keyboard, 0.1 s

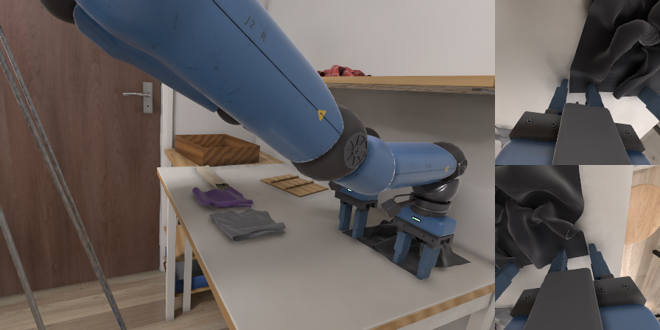R 371 323 528, 0 100 2, 42 2 -91, 44. L 293 322 671, 2 100 -4, 42 -5 -91, 36. Base. Camera 336, 2 25 97, 100 -8 0

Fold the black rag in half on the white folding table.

R> x6 L> x6
